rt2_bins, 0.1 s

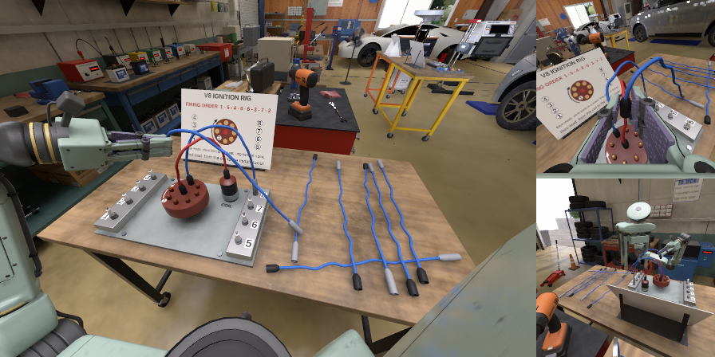R 652 -2 1145, 21 -91 -36, -97 -15 -20, 18. Base. Head -29 41. Camera 230 -40 1352, 66 -36 -66, -48 -88 0

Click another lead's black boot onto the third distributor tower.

0 140 133 114 117 134 141 255 128 128 128 128 128
